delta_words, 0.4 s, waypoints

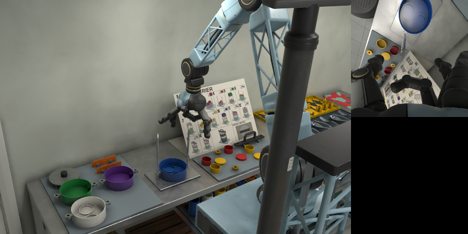R 80 784 1459, -3 100 6, -89 -5 45, 135, tips 0 -80 176, 30 123 159, 0 79 178, -30 -26 119. Base. Camera 972, 1 45 89, 100 -2 0

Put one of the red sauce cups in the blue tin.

R right 57 down 107 away 14 tipaway 0 open 1t500500500i500503497m500500500r500500500 B500500500
